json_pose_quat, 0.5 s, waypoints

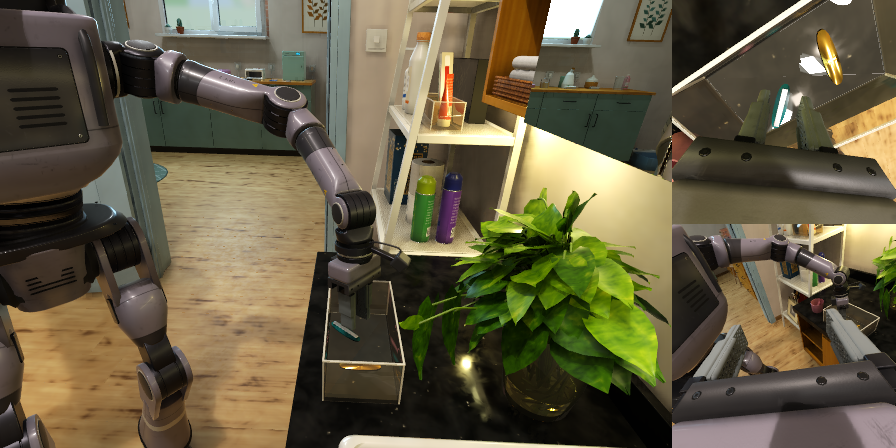R 439 -92 440, -30 93 -21, 95 29 -5, 94. L 538 397 58, 11 -3 -99, 9 -100 4, 34. Camera 917 -22 508, -66 63 -42, 68 73 2
{"right": {"position": [0.439, -0.092, 0.440], "rotation": [0.515, -0.474, -0.618, -0.358], "gripper": 0.094}, "left": {"position": [0.538, 0.397, 0.058], "rotation": [0.016, 0.997, 0.047, 0.054], "gripper": 0.034}}

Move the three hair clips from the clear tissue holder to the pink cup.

{"left": {"position": [0.542, 0.396, 0.017], "rotation": [0.021, 0.999, 0.018, 0.043]}}
